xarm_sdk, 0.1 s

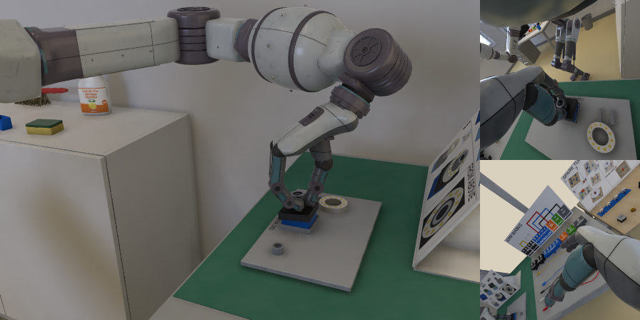R 702 -41 281, -9 93 -36, 93 -5 -37, 119, tips 21 -14 152, 30 130 154, 6 130 155. L 482 630 66, 2 -1 -100, 48 88 0, 10, tips 22 -41 152, 34 -78 155, 8 -66 152. Camera 942 124 406, -72 59 -37, 64 76 -4
right.set_servo_cartesian([701.7, -41.5, 280.7, -134.5, -59.2, 45.7])
right.set_gripper_position(850)
right.move_thumb(21.3, -13.5, 151.9)
right.move_index(30.0, 129.6, 153.6)
right.move_middle(5.7, 130.2, 154.5)
left.set_servo_cartesian([481.6, 629.9, 65.6, 179.9, 1.2, 151.3])
left.set_gripper_position(73)
left.move_thumb(21.8, -41.1, 152.4)
left.move_index(34.1, -77.8, 155.3)
left.move_middle(8.1, -65.6, 151.9)

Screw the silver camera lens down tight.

right.set_servo_cartesian([700.6, -40.9, 281.5, -134.5, -59.3, 45.8])
left.set_servo_cartesian([477.7, 631.8, 63.4, 179.8, -0.1, 147.7])
left.set_gripper_position(3)
left.move_thumb(20.5, -49.2, 149.8)
left.move_index(32.1, -65.9, 151.3)
left.move_middle(8.9, -71.8, 154.8)
